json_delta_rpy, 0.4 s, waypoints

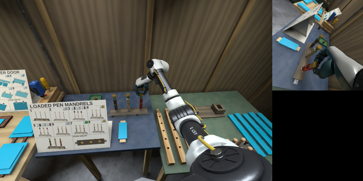R 540 -406 1004, -1 0 -100, 62 79 -1, 17, tips 14 30 124, 24 63 125, 6 61 125, -9 40 61, -21 40 54. Base. Head -33 41. Camera 64 -52 1557, 63 -41 -66, -55 -84 0

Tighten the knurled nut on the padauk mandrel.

{"arm": {"position": {"x": -0.1, "y": 0.9, "z": -0.4}, "rotation": {"roll": 0.3, "pitch": -0.2, "yaw": -47.7}, "grip": 0.01, "thumb": {"thumb_x": 3.5, "thumb_y": 10.9, "thumb_z": -3.0}, "index": {"index_x": -1.0, "index_y": -7.0, "index_z": -1.9}, "middle": {"middle_x": 0.0, "middle_y": -5.7, "middle_z": -2.6}, "ring": {"ring_x": -0.5, "ring_y": 1.2, "ring_z": -3.8}, "little": {"little_x": -0.1, "little_y": 1.5, "little_z": -3.1}}}
